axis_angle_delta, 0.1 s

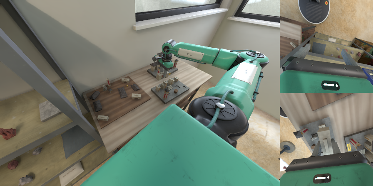R 445 -584 1028, 0 0 -100, 97 -25 0, 33. L 316 278 1222, 0 0 -100, 0 100 0, 110. Base. Head -41 48. Camera 113 -53 1478, 50 -44 -75, -66 -75 0

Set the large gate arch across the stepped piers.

right position: -1.4 -4.8 -0.4; rotation: 0.01 0.01 1.00 5.0; gripper: 0.0
left position: 0.0 0.0 0.0
